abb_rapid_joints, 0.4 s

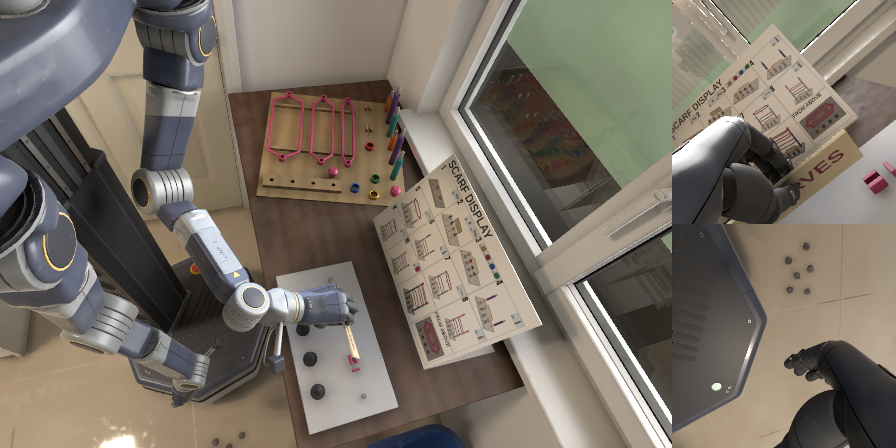R joints 71 1 -70 17 -12 -38 31, 66 -224 464, -81 12 -58, 50 -38 -78, 96, tips 15 -12 123, 21 106 124, 4 106 125, -13 107 122, -28 104 102. L joints 89 -34 -121 65 -91 -64 80, 479 -69 855, 39 20 -90, -84 -33 -43, 1, tips 16 -39 124, 21 -55 126, 4 -54 125, -12 -52 122, -27 -51 109. Torso joints 636. Base. Camera 425 -333 1656, -1 53 -85, 97 22 12
T_ROB_R: MoveAbsJ [71.2,0.8,-70.3,17.3,-12.0,-38.2,30.7], vmax, fine, tool0;
T_ROB_R: g_MoveTo 96.0;
T_ROB_R: Set_thumb [15.0,-12.1,123.1];
T_ROB_R: Set_index [21.1,105.7,124.2];
T_ROB_R: Set_middle [4.0,106.3,125.3];
T_ROB_R: Set_ring [-12.5,106.7,121.6];
T_ROB_R: Set_little [-28.1,104.4,102.2];
T_ROB_L: MoveAbsJ [89.0,-34.3,-120.7,65.0,-91.3,-64.2,79.7], vmax, fine, tool0;
T_ROB_L: g_MoveTo 0.7;
T_ROB_L: Set_thumb [15.7,-38.8,124.0];
T_ROB_L: Set_index [21.2,-54.9,125.7];
T_ROB_L: Set_middle [4.0,-54.0,125.2];
T_ROB_L: Set_ring [-12.2,-52.2,121.6];
T_ROB_L: Set_little [-27.1,-51.4,109.3];
Set_torso [635.8];
Set_base [0.0,0.0,0.0];

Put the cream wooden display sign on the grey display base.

T_ROB_R: MoveAbsJ [69.0,0.6,-66.7,17.3,-13.2,-38.2,30.4], vmax, fine, tool0;
T_ROB_R: Set_thumb [14.9,-12.0,123.1];
T_ROB_L: MoveAbsJ [90.4,-36.6,-117.9,56.7,-99.2,-61.9,87.9], vmax, fine, tool0;
T_ROB_L: g_MoveTo 0.0;
T_ROB_L: Set_thumb [14.7,-47.8,121.0];
T_ROB_L: Set_index [20.6,-48.1,123.4];
T_ROB_L: Set_middle [4.2,-52.4,124.6];
T_ROB_L: Set_ring [-12.0,-50.0,121.2];
T_ROB_L: Set_little [-27.7,-51.2,108.9];
